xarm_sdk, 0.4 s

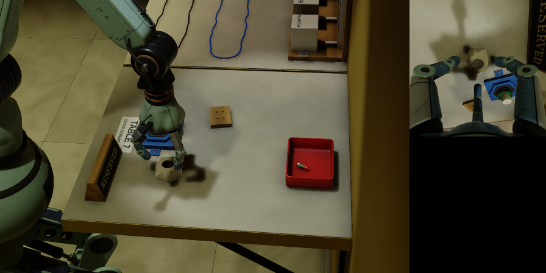R 314 -164 59, 0 0 -100, -35 94 0, 71, tips 0 -45 147, 37 21 146, -37 22 147. Base. Camera 216 -1273 1037, 13 75 -65, 98 -21 -6
arm.set_servo_cartesian([314.4, -163.6, 59.0, 179.9, 0.0, -159.3])
arm.set_gripper_position(427)
arm.move_thumb(0.0, -45.3, 146.6)
arm.move_index(36.8, 21.0, 146.4)
arm.move_middle(-37.4, 21.6, 146.7)
base.move(0.0, 0.0, 0.0)

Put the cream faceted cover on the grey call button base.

arm.set_servo_cartesian([313.8, -164.2, 17.2, 180.0, 0.1, -159.3])
arm.set_gripper_position(455)
arm.move_thumb(0.0, -46.5, 146.6)
arm.move_index(39.5, 22.7, 146.6)
arm.move_middle(-40.1, 23.3, 146.9)
base.move(-0.1, 0.1, 0.0)
